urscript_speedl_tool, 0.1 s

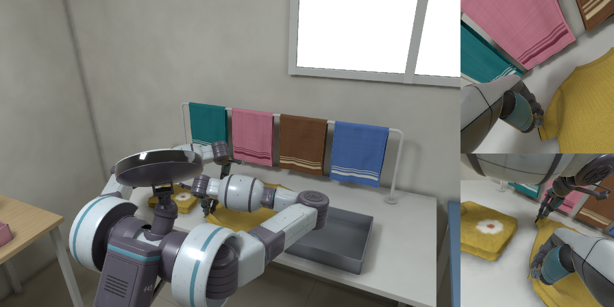R -147 965 1360, -15 98 9, 46 -1 89, 0, tips 22 47 154, 31 66 155, 6 61 154. L -73 942 1615, -14 99 7, -17 5 -99, 0, tips 22 -44 154, 30 -63 155, 7 -60 154. Base. Camera 1816, -2 44 90, 100 4 0

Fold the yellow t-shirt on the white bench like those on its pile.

speedl(in_tool([-0.034, -0.003, -0.043, 0.03, 0.24, 0.01]), a=5) # right
rq_move(255) # right
set_thumb([0.000, 0.000, 0.000]) # right
set_index([0.000, 0.000, 0.000]) # right
set_middle([0.000, 0.000, 0.000]) # right
speedl(in_tool([0.062, 0.020, -0.083, 0.06, -0.23, 0.27]), a=5) # left
rq_move(255) # left
set_thumb([0.000, 0.000, 0.000]) # left
set_index([0.000, 0.000, 0.000]) # left
set_middle([0.000, 0.000, 0.000]) # left
set_base([0.000, 0.000, 0.00])
